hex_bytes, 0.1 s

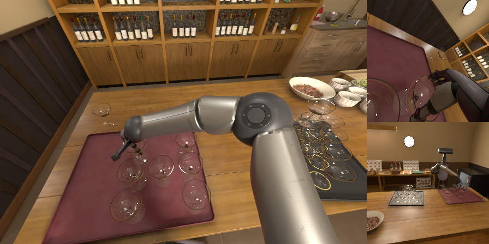R -202 468 315, 0 100 0, -71 0 71, 81, tips 6 -8 103, 18 86 104, 3 89 103, -11 86 101. Base. Camera 1499, 0 72 69, 100 0 0

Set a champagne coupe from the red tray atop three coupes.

7FD7FE7D280080080027E800800800800800800800800800800800800800800800
